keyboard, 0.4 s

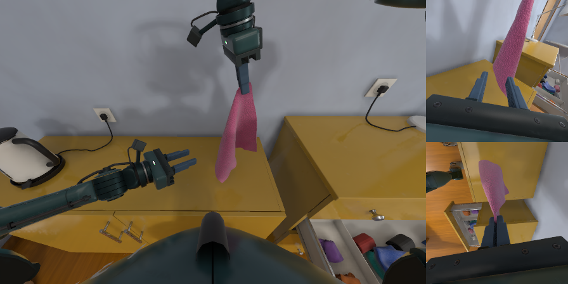R 78 145 356, 27 96 5, -17 0 99, 3. L -77 346 299, 80 19 57, 58 0 -81, 36. Base. Head 0 43. Camera 798, 0 68 73, 100 0 0

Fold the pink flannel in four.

R> x3
